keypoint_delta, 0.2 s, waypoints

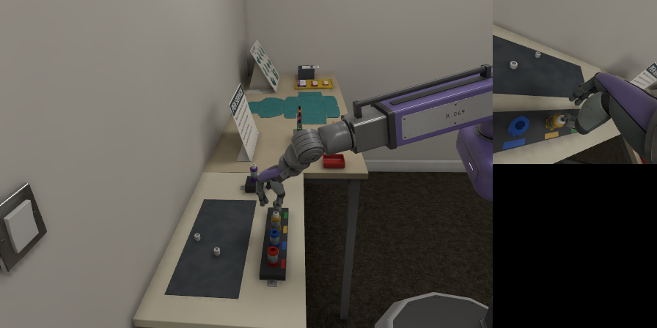R 32 577 873, 0 100 0, -75 0 66, 27, tips 15 27 122, 24 68 123, 7 68 123, -8 31 78, -18 32 70. Base. Camera 671, -3 46 89, 100 6 0

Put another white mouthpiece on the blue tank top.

R483500497504500498497500504t500499500i500501500m500500500r500500499l501500500 B500500500
